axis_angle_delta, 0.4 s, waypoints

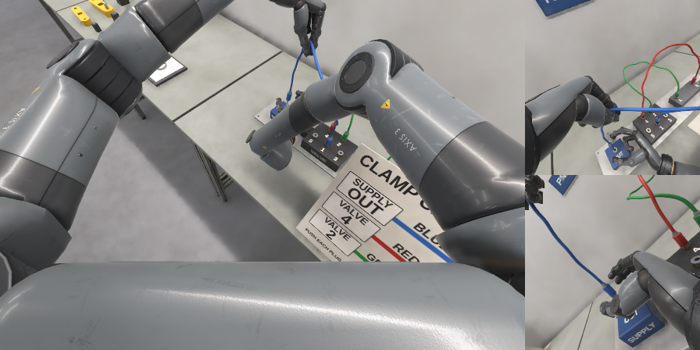R 672 -89 112, 96 27 -4, 27 -96 6, 49, tips 16 14 123, 26 79 125, 6 80 125, -13 40 67. L 632 -113 304, -28 -19 -94, -51 86 -2, 0, tips 16 -43 124, 24 -51 125, 6 -46 124, -14 -43 57. Base. Head 0 62. Camera 115 0 621, 47 0 -88, 0 -100 0

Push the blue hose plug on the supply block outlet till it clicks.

right position: 0.0 0.1 0.0; rotation: 0.65 -0.33 -0.69 0.6; gripper: 5.0; thumb: 0.0 0.0 0.0; index: 0.0 0.0 0.0; middle: 0.0 0.0 0.0; ring: 0.0 0.0 0.0
left position: 0.0 0.0 -0.2; rotation: -0.02 -0.05 1.00 1.0; thumb: 0.6 -3.0 -1.5; index: -0.2 1.8 -0.8; middle: 0.0 1.3 -0.9; ring: 0.0 0.0 0.0
base: 0.0 0.0 0.0
